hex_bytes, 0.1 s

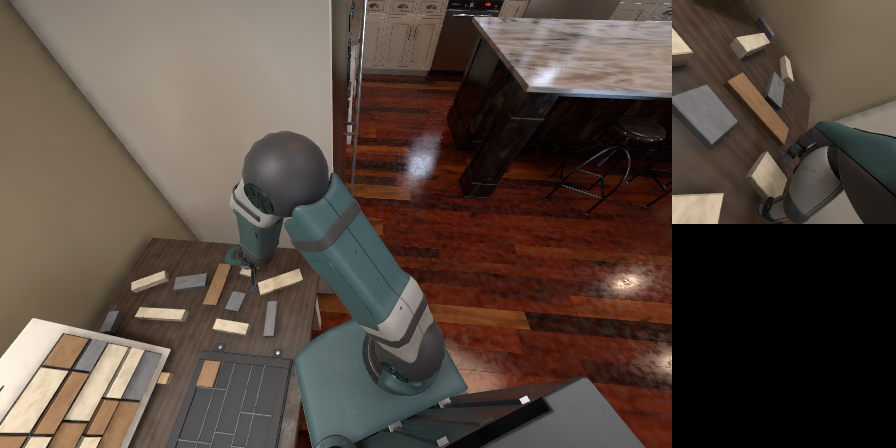R -283 726 382, 7 96 26, -96 0 26, 34, tips 15 13 124, 15 80 125, 6 44 74. Base. Camera 1573, 0 80 60, 100 0 0

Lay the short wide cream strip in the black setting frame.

809800821800800800A64800800800800800800800800800800800800
